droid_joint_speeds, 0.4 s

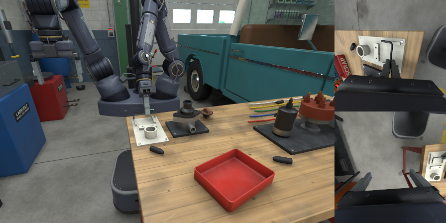R joints -18 15 -13 88 -17 80 0, 445 -243 1037, 0 0 -100, -16 99 0, 110. L joints -78 40 -48 125 -25 18 155, 402 41 878, 48 6 -88, -87 -10 -48, 4. Torso joints 447. Base. Camera 1081 47 1187, -91 10 -41, 11 99 0

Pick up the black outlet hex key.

[0.00, 0.00, 0.00, 0.00, 0.00, 0.00, 0.00, 0.00, 1.24, -0.59, 1.06, -0.44, 0.38, 0.79, -2.07, 1.00, -0.001, 0.000, 0.000, 0.000]
